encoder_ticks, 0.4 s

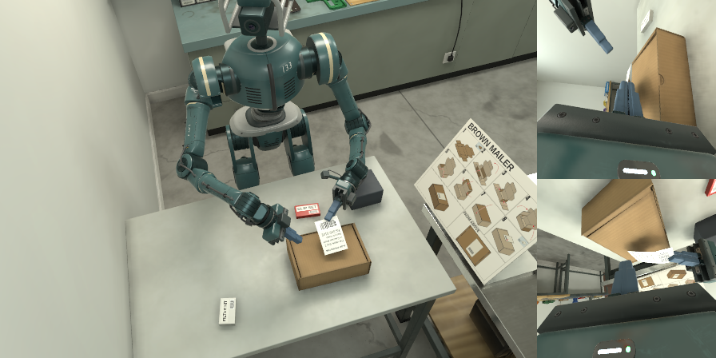R joints 62 21 -49 68 77 -71 -36, 625 -56 177, 25 61 -75, -92 38 0, 0. L joints 15 21 -21 100 68 -33 49, 554 70 142, 68 -71 -17, -12 12 -99, 0. Torso joints 438. Base. Camera 1304 -228 1284, -64 10 -76, 24 97 -8
2754,2288,1494,2826,2925,1241,1641,0,2214,2286,1805,3188,2817,1667,2607,0,438,0,0,2048

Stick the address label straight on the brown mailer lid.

2778,2185,1475,2689,2903,1282,1599,2,2238,2257,1780,3112,2854,1697,2539,0,438,0,0,2048
